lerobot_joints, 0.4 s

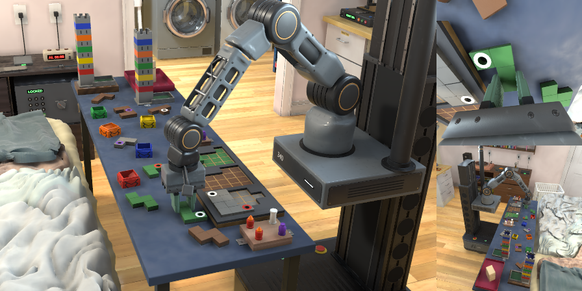R joints -14 41 99 0 40 104, 524 113 19, 0 0 -100, 100 -1 0, 26. Torso joints 358. Base. Camera 856 1206 707, -33 -85 -42, -94 34 3
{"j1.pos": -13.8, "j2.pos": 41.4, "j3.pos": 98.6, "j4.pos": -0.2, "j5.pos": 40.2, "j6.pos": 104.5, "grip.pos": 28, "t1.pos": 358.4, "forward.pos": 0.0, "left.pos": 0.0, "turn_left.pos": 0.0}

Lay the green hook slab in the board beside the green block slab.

{"j1.pos": -12.4, "j2.pos": 35.1, "j3.pos": 101.6, "j4.pos": -0.2, "j5.pos": 43.2, "j6.pos": 98.1, "grip.pos": 17, "t1.pos": 358.4, "forward.pos": 0.0, "left.pos": 0.0, "turn_left.pos": 0.0}
